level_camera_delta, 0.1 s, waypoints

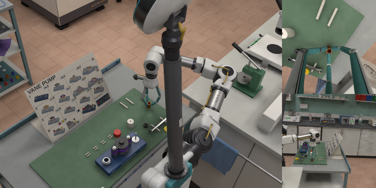R 103 1327 1227, 0 100 0, 70 0 72, 17, tips 0 -13 199, 12 8 199, -14 8 199. Camera 1375, 3 72 70, 100 -5 0

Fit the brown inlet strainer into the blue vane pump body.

R500474500500500500486t500506498i491494496m509495497
